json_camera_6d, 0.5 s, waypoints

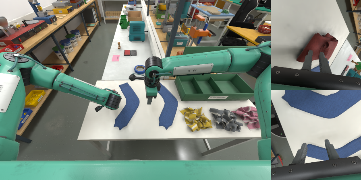R 74 46 577, 0 65 76, -1 -76 65, 49. L -164 66 722, -25 5 97, -33 -94 -4, 19. Base. Head 0 49. Camera 631, 0 -66 -75
{"right": {"position": [0.074, 0.046, 0.577], "rotation": [-1.000, 0.007, -0.005, -0.009, -0.760, 0.650], "gripper": 0.049}, "left": {"position": [-0.164, 0.066, 0.722], "rotation": [-0.911, 0.327, -0.252, -0.329, -0.944, -0.036], "gripper": 0.019}, "base": [0.000, 0.000, 0.000], "head": [-0.001, 0.849]}

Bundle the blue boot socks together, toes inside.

{"right": {"position": [0.074, 0.046, 0.577], "rotation": [-1.000, 0.007, -0.005, -0.009, -0.760, 0.650], "gripper": 0.049}, "left": {"position": [-0.157, 0.068, 0.699], "rotation": [-0.910, 0.327, -0.253, -0.345, -0.938, 0.028], "gripper": 0.030}, "base": [0.000, 0.000, 0.000], "head": [-0.001, 0.848]}
